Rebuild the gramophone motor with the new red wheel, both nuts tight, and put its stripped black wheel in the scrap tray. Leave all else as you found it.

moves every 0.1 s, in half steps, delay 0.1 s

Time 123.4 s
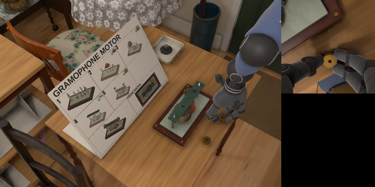C554 R568715377500600500595500530017t500480676i515520678m485519678e641578439

R501442497
R499420498e540458483
R497404499e548448475
R494398502e550452474
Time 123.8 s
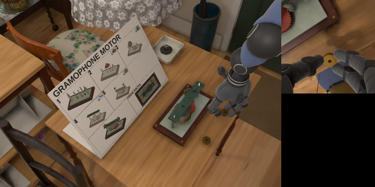C554 R568700377499600500595500530017t500480676i515520678m485519679e650569435

R478406520e540464481
R458424544e518478486
R440458563e493496494
R429486574e474508500
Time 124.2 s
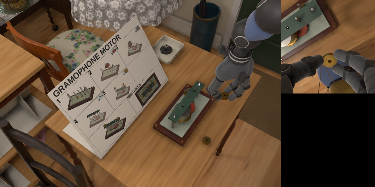C554 R562682384500600500595500530017t500480676i515520678m485519679e654563432

R431502573e467512503
R444508561e467514505
R465520535e475518508
R488530512
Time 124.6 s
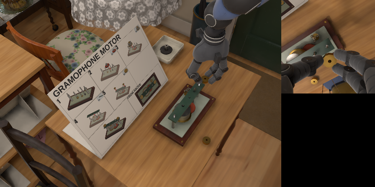C554 R548683399501600499595500530017t500480676i515520678m485519679e648566433

R498522501
hold
hold
hold
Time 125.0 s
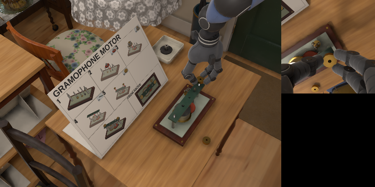C554 R548687400500600500595500530017t500480676i515520678m485519679e647567433

R499498498498500496500
R499498498497500493500
R498502496
R500504496
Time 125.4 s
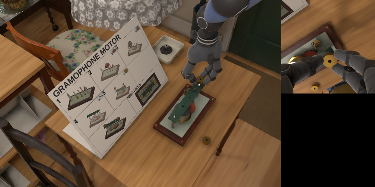C554 R548687400503600499595497530017t500480676i515520678m485519679e644567433

R501504497
R501504497
R501506497
R501506497
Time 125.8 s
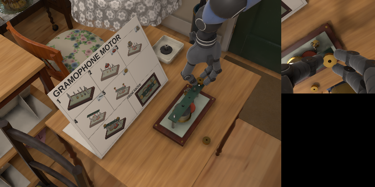C554 R548689400503600499595497530017t500480676i515520678m485519679e644568434

R500506496
R500506496
Rm500491496
hold
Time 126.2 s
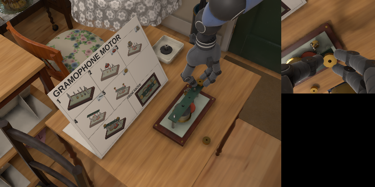C554 R548691400503600499595497530017t500480676i515520678m485519678e644569434

hold
R499498498502540499500e498508505
R499498498504582498500
R498498501504596498500e502522514
R500498500502590499500
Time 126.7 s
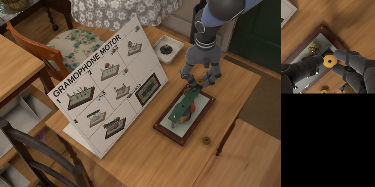C554 R548691400504600499599496490017t500480676i515520678m485519678e643572436

R499498498502554499500
R499498498502518499500
hold
hold
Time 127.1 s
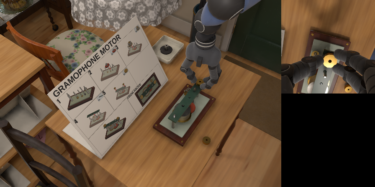C554 R548691401504600499590496457017t500480676i515520678m485519678e643573437

Rt500506498i500495498m500493498
Rt500502499i500498499m500498499
Rt500499500i500501500m500501500
Rt500498500i500502500m500502500
Rt500497500i500503500m500503500
Rt500496500i500504500m500504500
Rt500495500i500505500m500505500
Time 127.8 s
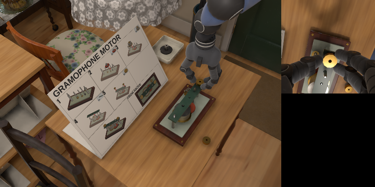C554 R548691401504600499590496458023t500477676i515523678m485522678e643573437

R500498496t500496500i500503500
Ri500501500m500502500
hold
R501498497501500502500
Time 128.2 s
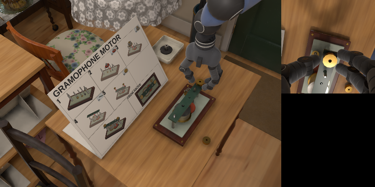C554 R548691400504600499590496457031t500473676i515526678m485526678e643573437

R512496493502500504500
R522494491503500507500e534498507
R525494502
R523496514
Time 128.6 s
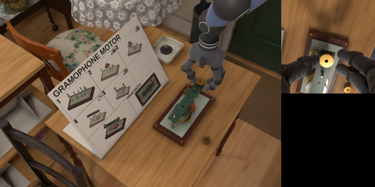C554 R550690400500600500591500458035t500469677i515526678m485526678e649573438

R528498514t500505499
R532498504t500506499
R531498491t500507498
R528498479t500508498
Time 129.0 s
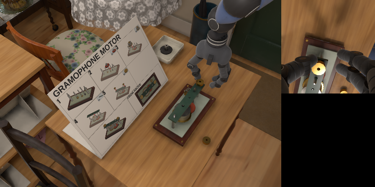C554 R556691403500600500590500457036t500468678i515526678m485526678e655574439

R519498468t500509498
R507496460t500508498
R494498461e482494494
R486500467t500499500e477494492
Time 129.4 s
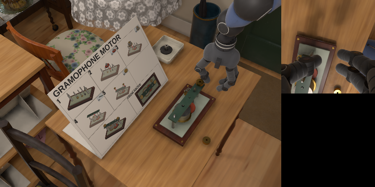C554 R560690397500600501590501457026t500478675i515526678m485526678e654573438

R478498475t500497501
R475496482t500495502
R471494493t500494502
R468496503t500493502
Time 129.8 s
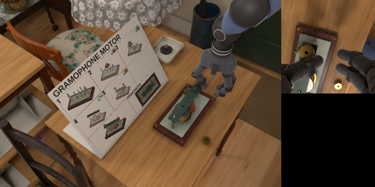C554 R555690392500600500590500457025t500479675i515526678m485526678e648572437

R474498515t500491503
R481500526t500489503
R493502534t500490503
R506504534t500493502
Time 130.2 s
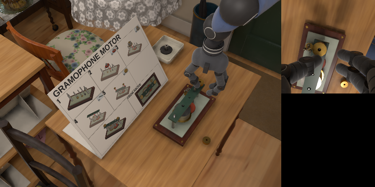C554 R550690396500600500591500458032t500472677i515526678m485526678e646573437

R514502529e523504508
R520498522t500501500
R525496513t500503499
R530496504t500504499
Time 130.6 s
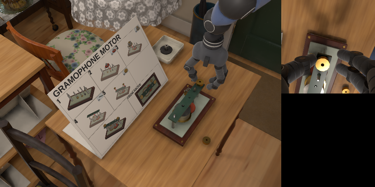C554 R553691402500600500591500457037t500466678i515526678m485526678e652573439

R531498491t500505498
R528498479t500506498
R517498469t500508498
R505498461t500508498
